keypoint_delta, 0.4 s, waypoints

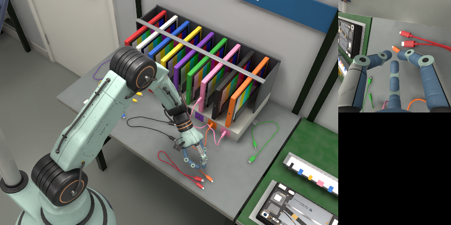R 115 1142 642, 39 68 -62, -37 74 57, 13, tips 0 -14 147, 12 7 146, -13 7 147. Base. Camera 1205, -1 79 62, 100 1 0

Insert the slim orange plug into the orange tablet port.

R504533500499497498497504504t500500500i500500500m500500500
